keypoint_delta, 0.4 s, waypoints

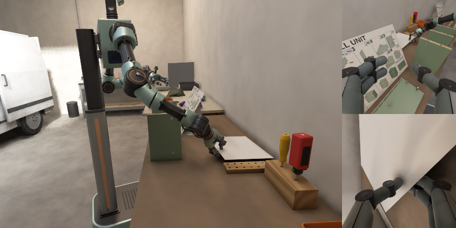R 228 421 901, 53 70 48, -53 72 -45, 0, tips 0 -2 142, 12 16 145, -12 14 146. L -61 148 1434, 59 38 -72, -77 0 -63, 41, tips 0 30 145, 12 -29 147, -12 -29 147. Base. Camera 458, -1 25 97, 100 4 0

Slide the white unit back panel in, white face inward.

R505457488486501512483500516t500522486i500480491m500478489 L500501500503499504497497498t500500500i500500500m500499500 B499499500
